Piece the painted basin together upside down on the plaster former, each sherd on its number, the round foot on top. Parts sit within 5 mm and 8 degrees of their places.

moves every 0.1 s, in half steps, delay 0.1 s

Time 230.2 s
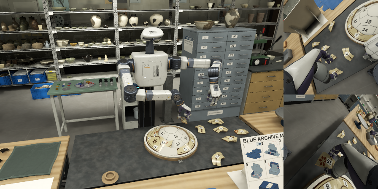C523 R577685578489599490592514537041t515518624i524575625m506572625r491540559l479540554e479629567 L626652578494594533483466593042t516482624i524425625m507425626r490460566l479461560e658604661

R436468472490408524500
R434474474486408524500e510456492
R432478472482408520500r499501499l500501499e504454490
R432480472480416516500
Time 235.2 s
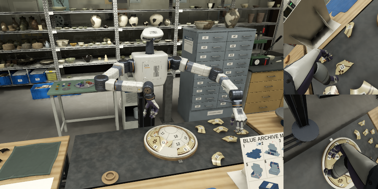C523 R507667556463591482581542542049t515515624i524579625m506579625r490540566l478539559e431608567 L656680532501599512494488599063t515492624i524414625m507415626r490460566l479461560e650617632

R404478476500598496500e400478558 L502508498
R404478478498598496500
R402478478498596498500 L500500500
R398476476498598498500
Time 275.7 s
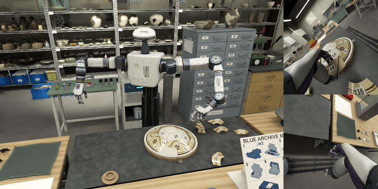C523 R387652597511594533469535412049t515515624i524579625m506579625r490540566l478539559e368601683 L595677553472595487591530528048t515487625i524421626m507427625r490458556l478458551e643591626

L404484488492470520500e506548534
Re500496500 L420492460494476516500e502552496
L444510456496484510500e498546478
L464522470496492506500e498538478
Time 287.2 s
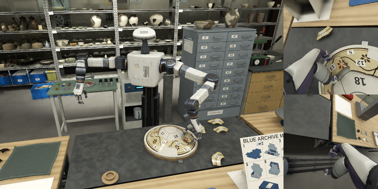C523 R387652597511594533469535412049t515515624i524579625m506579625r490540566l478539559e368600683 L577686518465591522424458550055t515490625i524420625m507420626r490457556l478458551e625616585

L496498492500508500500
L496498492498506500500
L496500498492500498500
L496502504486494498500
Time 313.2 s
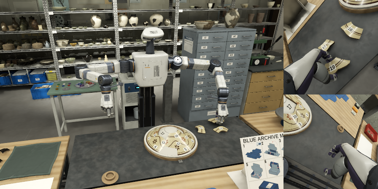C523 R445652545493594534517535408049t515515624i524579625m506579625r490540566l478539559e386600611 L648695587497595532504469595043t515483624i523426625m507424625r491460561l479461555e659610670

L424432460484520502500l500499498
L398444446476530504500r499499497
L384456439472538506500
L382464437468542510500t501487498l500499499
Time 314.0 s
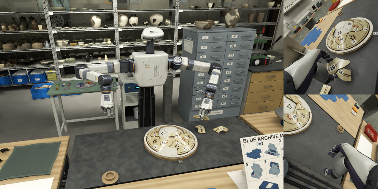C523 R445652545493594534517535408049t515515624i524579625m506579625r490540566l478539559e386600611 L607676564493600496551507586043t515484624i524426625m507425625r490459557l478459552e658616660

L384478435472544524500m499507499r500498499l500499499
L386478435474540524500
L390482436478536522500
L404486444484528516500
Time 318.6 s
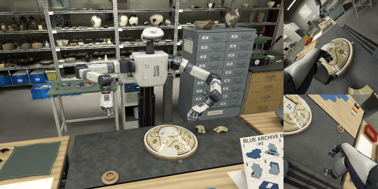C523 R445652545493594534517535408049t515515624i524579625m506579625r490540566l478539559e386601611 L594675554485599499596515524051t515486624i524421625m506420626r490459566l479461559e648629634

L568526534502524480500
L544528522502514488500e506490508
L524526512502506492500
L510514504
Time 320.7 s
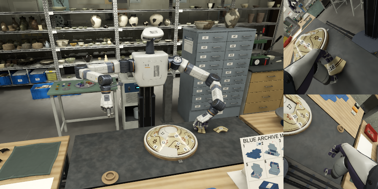C523 R445652545493594534517535408049t515515624i524579625m506579625r490540566l478539559e386600611 L610700565502600502600498504054t515488624i524419625m506419625r490459566l479461559e648633638

Lt500496500i500505500m500505500
Lt500501500i499500500m500505500
Lt500498500i499500500m500501500
Lt500493499i500502500m500501499r500500499l500500499
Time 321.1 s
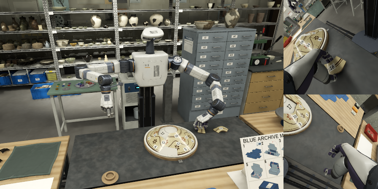C523 R445652545493594534517535408049t515515624i524579625m506579625r490540566l478539559e386600611 L610700565502600502600498504046t515485624i524423625m506424626r490459566l479461559e648633638

Lt501487499i500505500m500503499r500500497l501500497
L500496500m500505498
L500472500t501488498i499507499m500507498r500500497l501499497
L498442498502500498500r500500497
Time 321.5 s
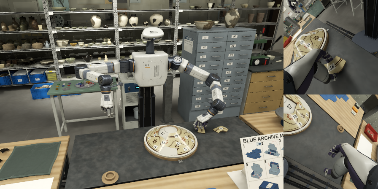C523 R445652545493594534517535408049t515515624i524579625m506579625r490540566l478539559e386600611 L610700565502600502600498504044t515483624i524423626m506424625r490459563l479461557e648633638

L484412494506498488500m500507499l500500498e510462486
L464396492512494474500r500500497l500500498e504456468
L430392486516484456500e490456440
L402404480512470444500i500506499r500499497l500499498
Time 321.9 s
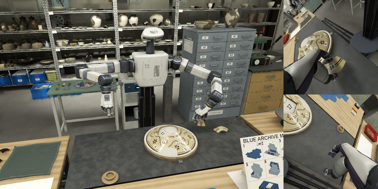C523 R445652545493594534517535408049t515515624i524579625m506579625r490540566l478539559e386600611 L606681564514599508599485507044t515483624i523424625m506424625r490459560l479460554e649626636

L382430477494452440500
L380458477476436444500
L382478481458426456500r499499498l500499498
L392488482446422472500
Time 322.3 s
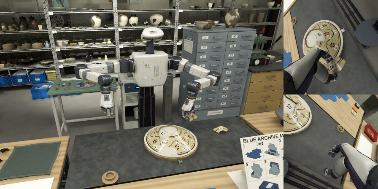C523 R445653545493594534517535408049t515515624i524579625m506579625r490540566l478539559e386601611 L583668560548587513576451542044t515483624i524424625m507424625r490458557l479459552e642621618

L406496486438420490500
L414498486434422506500
L418500486434424518500
L420498488434426526500
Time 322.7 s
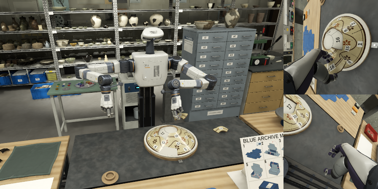C523 R445652545493594534517535408049t515515624i524579625m506579625r490540566l478539559e386601611 L564667556548588502536478591044t515483624i524424625m507424625r490458556l478458551e630625606

L420500488434428534500
L420500488436430538500
L436500490450446532500
L452500492466464522500e442530486
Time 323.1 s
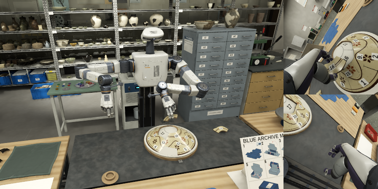C523 R445652545493594534517535408049t515515624i524579625m506579625r490540566l478539559e386601611 L547667553529594481487524596044t515483624i524424625m507424625r490458556l478458551e614639601

L464502492476476516500e462484472
L464502494480480514500e466414440
L474510490480478514500e468392436
L486522480480478512500e470438462
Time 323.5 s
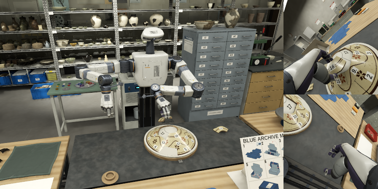C523 R445652545493594534517535408049t515515624i524579625m506579625r490540566l478539559e386601611 L539668552522592469467538587044t515483624i524424625m507425625r490458556l478458551e604636594

L492526482488486510500e480492490
L496514492494494506500
hold
hold
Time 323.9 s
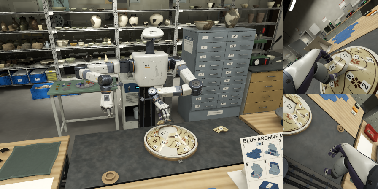C523 R445653545493594534517535408049t515515624i524579625m506579625r490540566l478539559e386601611 L537672549520591463457542580044t515483624i524424625m507425625r490458556l478458551e599629589

L500498500
L500502498
L504512492502500500500
L506522486502498500500
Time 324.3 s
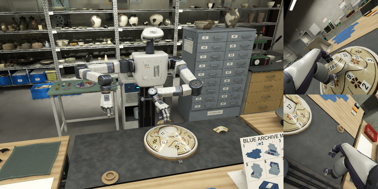C523 R445652545493594534517535408049t515515624i524579625m506579625r490540566l478539559e386601611 L537672548520591463457542580044t515483624i524424625m507425625r490458556l478458551e599629589

L508526484
L506526486
L506520488
L504516492500502500500
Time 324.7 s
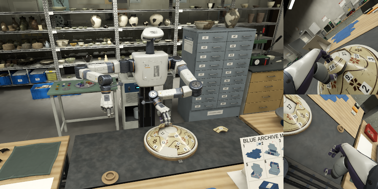C523 R445652545493594534517535408049t515515624i524579625m506579625r490540566l478539559e386601611 L539677545520591464456541580044t515483624i524424625m507425625r490458556l478458551e600631590

L506508496500508500500
L508504502500512500500
hold
hold
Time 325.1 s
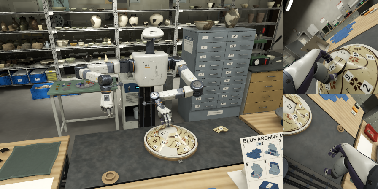C523 R445652545493594534517535408049t515515624i524579625m506579625r490540566l478539559e386601611 L540679545519591463461541582044t515483624i524424625m507425625r490458556l478458551e602631591

L498498500500498500500
hold
hold
L500500500
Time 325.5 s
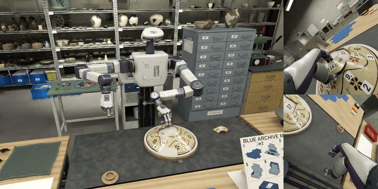C523 R445653545493594534517535408049t515515624i524579625m506579625r490540566l478539559e386601611 L540679545519591463460541582044t515483624i524424625m507425625r490458556l478458551e602631591

Rt500499500i500501500m500501500 Lt501488499m499505499r500499500
Rt500495500i500504500m500504500 Lt500494500i500503500m500503500
Ri500504500 Lt500501500i500499500m501500500r500501500
Rt500497500m500503500 Lt500502500i500498500m500498500r500501500
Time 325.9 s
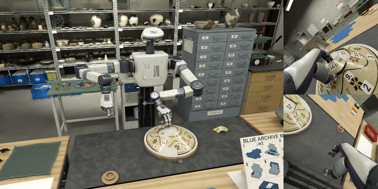C523 R445652545493594534517535408054t515512624i524581625m506581625r490540566l478539559e386601611 L540679545519591463460541582045t515484625i524424625m506424626r490457556l478458551e602631591

L500500500t500503500i500496500m500496500
Li500497500
Lt500501500r500500502l500501501
R510494496 L500498502r500501504l501503503
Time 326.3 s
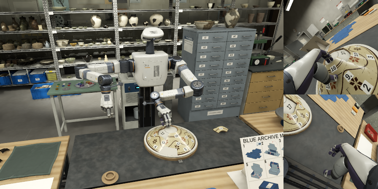C523 R445652545493594534517535408057t515511624i524583625m506583625r490540566l478539559e386601611 L540679545519591463460541582051t515487625i524420625m507421626r490458556l478458551e602631591

R524484488500504500500 L498496504t500499500r500499505l501502505e500490496
R548486474498508498500 L498492504r500501506e500490496
R572500462494514498500 L498488506l500500502
R592516452492522498500 L498476512r500502503l500500503
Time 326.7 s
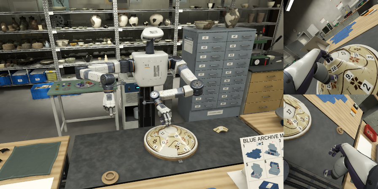C523 R452650542495594533514534407057t515511624i524583625m506583625r490540566l478539559e388600606 L540678546519591463460541582051t515486625i524420625m507420626r490459563l479461556e602630591

R604522446492528498500 L498456520502502502500r500500502l500500504
R612526441490534498500 L522440508506502504500r500500502l500500503
R614528441488536498500e586508410 L560434482512504506500e572450516
R614530443486538498500e594508416 L600440466518506508500e608438538
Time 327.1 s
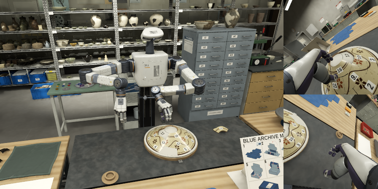C523 R473655530503596528494528404057t515511624i524583625m506583625r490540566l478539559e401602588 L542668548517592465460538583051t515486625i524420625m507420626r490460565l478461559e605627591

R616530443486540498500e604512422 L626450469524510512500e630440565
R616530443486542500500e616518425 L642462487528512514500m500500499e636448591
R616530443486542502500e626520433 L646472507532512514500e630454609
R614530443486538502500e634520443 L646480523534512514500e611460618
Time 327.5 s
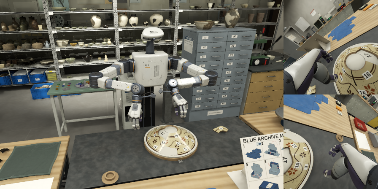C523 R497661518509598517468519407057t515511624i524583625m506583625r490540566l478539559e422604571 L567659543508598482464520591051t515486625i524420625m507420625r490460566l478461559e629615603

R612532445486534502500e638520455 L644486533534512512500e595466624
R600528450490528502500e630520471 L640490541534512512500e577466620
R588524456492522502500e616514483 L638492549536514512500
R568522466494516502500 L630490561534512510500
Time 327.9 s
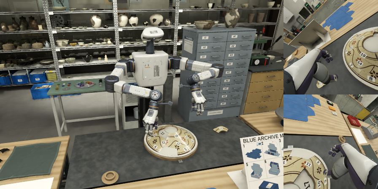C523 R519668506511599507447512416057t515511624i524583625m506583625r490540566l478539559e449608562 L596657551498600506472494596051t515486625i524420625m507420625r490460566l478461559e650607627

R552520474496510500500 L620488575532512508500
R530514484496506500500 L600488584528510506500
L576488586522508506500
L554490578516506504500
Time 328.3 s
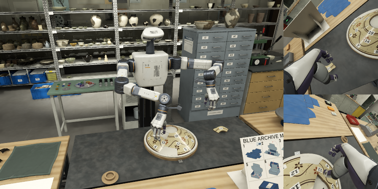C523 R528671501510599504441509420057t515511624i524583625m506583625r490540566l478539559e465611561 L619654568494596527480472594051t515486625i524420625m507420625r490460566l478461559e657604648

R498500500 L538492560512504502500
L524496536
L510500516
hold
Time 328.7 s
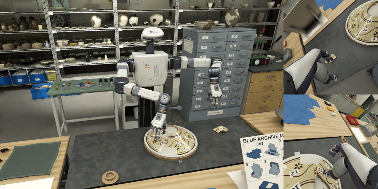C523 R528671501510599503441509419057t515511624i524583625m506583625r490540566l478539559e466611561 L627653579493594533483466592051t515486625i524420625m507420625r490460566l478461559e659602661

hold
hold
hold
B500500506
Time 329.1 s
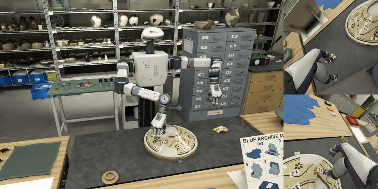C523 R528671501510599503441509419057t515511624i524583625m506583625r490540566l478539559e466611561 L627653579493594534483466592051t515486625i524420625m507420625r490460566l478461559e659602662

B500499517
B500499530
B500499541
B500499551
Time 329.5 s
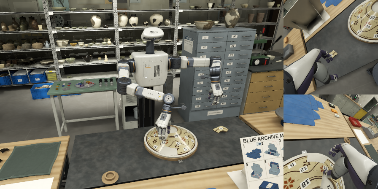C523 R538671502510599504446509416057t515511624i524583625m506583625r490540566l478539559e470611559 L631653585491594533477466591051t515486625i524420625m507420625r490460566l478461559e659602668

B500498560
B500498566
B500498572
B499498578
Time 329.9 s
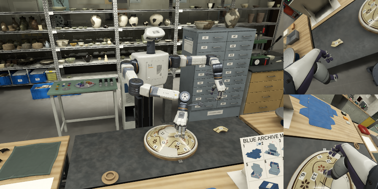C523 R567671509509599506462509408057t515511624i524583625m506583625r490540566l478539559e489611553 L645653607486594531461466586051t515486625i524420625m507420625r490460566l478461559e657602692

B499498581
R500498504500500500500 B500497581
B499497580
B498498577
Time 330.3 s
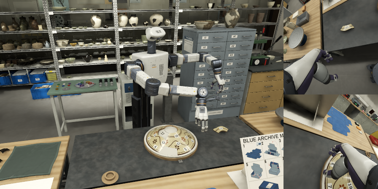C523 R603671526507599508485509402057t515511624i524583625m506583625r490540566l478539559e517611550 L656653640479594527442466574051t515486625i524420625m507420625r490460566l478461559e648602724

L498498500 B499498573
B500498566
B499499558
B499500549
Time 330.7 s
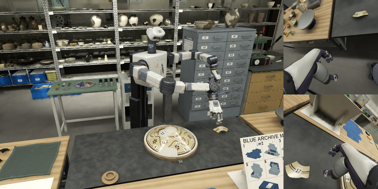C523 R631671547505599509505509401057t515511624i524583625m506583625r490540566l478539559e542611553 L658653670474594522428466561051t515486625i524420625m507420625r490460566l478461559e633602751

B499499539
B500499528
B500500516
R500502496
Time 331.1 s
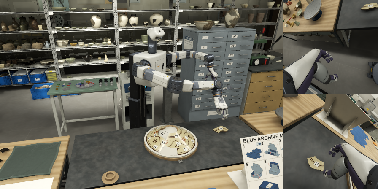C523 R643671560504599510516509402057t515511624i524583625m506583625r490540566l478539559e556611558 L657653685471594519422466553051t515486625i524420625m507420625r490460566l478461559e622602765

hold
hold
hold
hold
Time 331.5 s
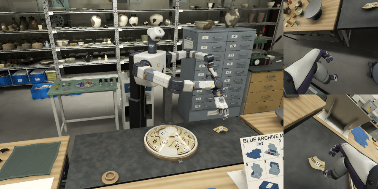C523 R643671560504599510516509402057t515511624i524583625m506583625r490540566l478539559e557611558 L657653685471594519422466553051t515486625i524420625m507420625r490460566l478461559e622602766

hold
R504518500i500501500
R508538500500502502500
R510556500500504504500
R512560500498506504500
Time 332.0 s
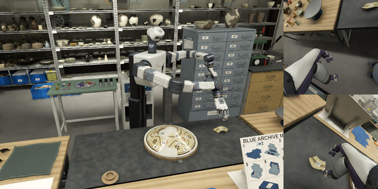C523 R644675561504599510515509402058t515511624i524583625m506583625r490540566l478539559e558613559 L657653685471594519422466553051t515486625i524420625m507420625r490460566l478461559e622602766

R512566502498506504500
R512564502500504502500
R508560502500504502500
R506552502
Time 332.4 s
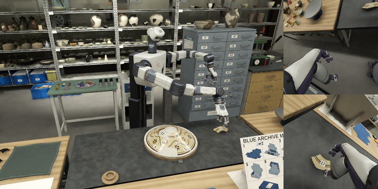C523 R646688561501600510512509401058t515510624i524583625m506583625r490540566l478539559e562620566 L657653685471594519422466553051t515486625i524420625m507420625r490460566l478461559e622602766

R504544504
R502536502e506512516
R500526502
R500518502
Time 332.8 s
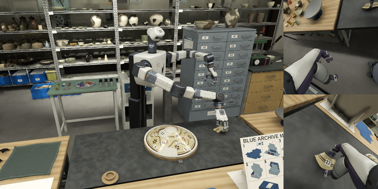C523 R647697561501600510510509401058t515510624i524583625m506583625r490540566l478539559e564625571 L657653685471594519422466553051t515486625i524420625m507420625r490460566l478461559e622602766

hold
R500502500
hold
R500500500
hold
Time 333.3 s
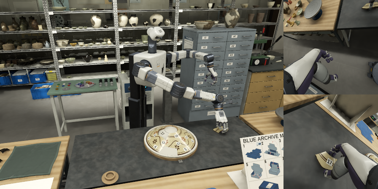C523 R647700561501600509510509401058t515510624i524583625m506583625r490540566l478539559e564626572 L657653685471594519422466553051t515486625i524420625m507420625r490460566l478461559e622602766

Rt500505500i500495500m500495500
hold
Rt500505500i500495500m500495500
Rt500504500i500495500m500495500
Rt500499500i500495500m500495500
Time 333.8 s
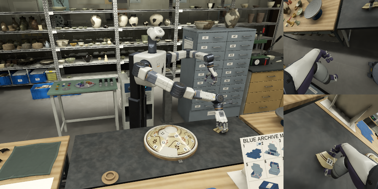C523 R647700561501600509510509401049t515515624i524579625m506578625r490540566l478539559e564626572 L657653685471594519422466553051t515486625i524420625m507420625r490460566l478461559e622602766

Rt500502500i500499500m500499500
Rt501508499i499499500m500499499r500500498l501500499
Rt501514499i499498500m500498499r500500497l501500497
R500486500i499496500m500496499
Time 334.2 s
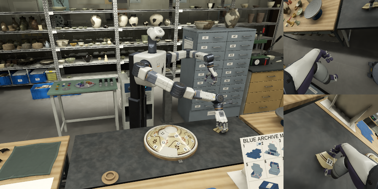C523 R647700561501600509510509401047t515515624i524578626m506577625r490540565l479539559e564626572 L657653685471594519422466553051t515486625i524420625m507420625r490460566l478461559e622602766

R500464498t500512499i500493499m500494499r500500497l501500497
R492438494506490504500i500492499m500493499r500500497
R476426488518472512500l500500498
R460426480530452516500r500500497l500500498
